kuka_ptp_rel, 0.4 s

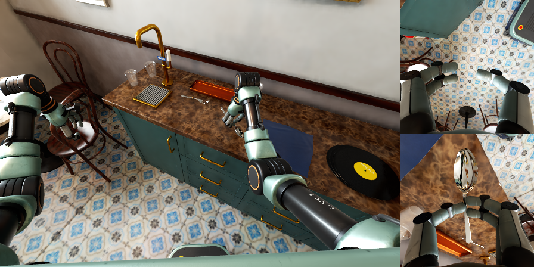R joints 43 -7 71 -4 -108 -113, 632 -173 1000, 8 4 -100, -45 89 0, 0, tips 0 -11 130, 12 5 130, -12 5 130. L joints 39 36 72 35 -108 8, 578 484 1039, 11 -7 -99, -95 -31 -8, 30, tips 0 24 129, 12 -23 130, -12 -23 130. Torso joints 804. Base. Camera 131 -1 1559, 62 -2 -78, -4 -100 0

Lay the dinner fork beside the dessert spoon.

R: PTP_REL {A1 -0.98, A2 1.31, A3 2.13, A4 1.84, A5 1.35, A6 14.92}
R: GRIP(0.3)
L: GRIP(29.9)
